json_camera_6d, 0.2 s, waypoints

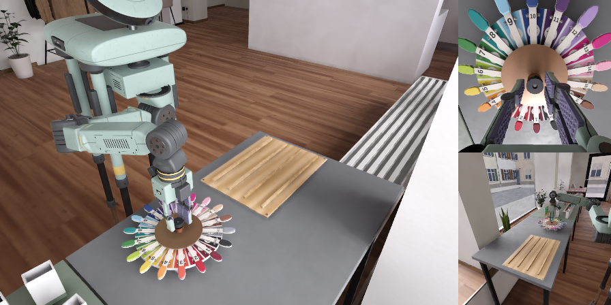R -134 174 831, 1 83 55, 67 -41 62, 34. Base. Camera 690, -1 -83 -55
{"arm": {"position": [-0.134, 0.174, 0.831], "rotation": [-0.743, -0.367, 0.559, 0.669, -0.415, 0.617], "gripper": 0.034}, "base": [0.000, 0.000, 0.000]}

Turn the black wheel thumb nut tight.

{"arm": {"position": [-0.133, 0.174, 0.831], "rotation": [-0.800, -0.328, 0.502, 0.600, -0.446, 0.664], "gripper": 0.018}, "base": [0.000, 0.000, 0.000]}
